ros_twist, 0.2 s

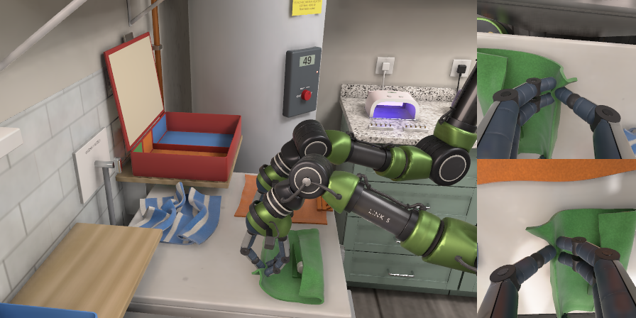R 584 -81 54, 3 0 -100, -100 0 -3, 0, tips 0 -9 142, 12 8 144, -12 8 144. L 590 88 54, 4 0 -100, 100 -1 4, 0, tips 0 7 142, 12 -9 145, -12 -9 145. Base. Camera 561 791 628, 11 -90 -42, -99 -13 1

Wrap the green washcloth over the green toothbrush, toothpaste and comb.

right_twist: {linear: {x: -0.042, y: -0.001, z: 0.036}, angular: {x: -0.01, y: -0.14, z: 0.00}}
right_gripper: {position: 0.000}
right_thumb: {thumb_x: 0.000, thumb_y: 0.000, thumb_z: 0.000}
right_index: {index_x: 0.000, index_y: 0.000, index_z: 0.000}
right_middle: {middle_x: 0.000, middle_y: 0.000, middle_z: 0.000}
left_twist: {linear: {x: -0.042, y: 0.001, z: 0.035}, angular: {x: -0.03, y: -0.12, z: 0.00}}
left_gripper: {position: 0.000}
left_thumb: {thumb_x: 0.000, thumb_y: 0.000, thumb_z: 0.000}
left_index: {index_x: 0.000, index_y: 0.000, index_z: 0.000}
left_middle: {middle_x: 0.000, middle_y: 0.000, middle_z: 0.000}
cmd_vel: {linear: {x: 0.000, y: 0.000}, angular: {z: 0.00}}
